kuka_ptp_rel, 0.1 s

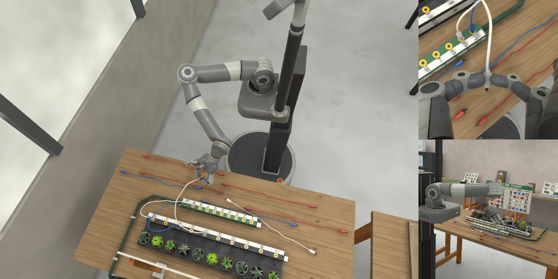R joints -15 80 70 122 78 -88 35, 305 524 149, 42 38 -83, 74 -67 6, 6, tips 0 -16 158, 30 111 168, 0 12 161, -30 106 170. Torso joints 905. Base. Camera -3 1033 1547, 19 -47 -86, -97 -23 -9

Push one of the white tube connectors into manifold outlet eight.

PTP_REL {A1 -2.14, A2 0.47, A3 -1.31, A4 0.20, A5 -4.95, A6 -3.15, A7 5.03}
GRIP(0.0)
SET_thumb({thumb_x 0.0, thumb_y 1.1, thumb_z -0.5})
SET_index({index_x 0.0, index_y -1.2, index_z 0.5})
SET_middle({middle_x 0.0, middle_y -1.0, middle_z -0.5})
SET_torso({t1 -1.4})
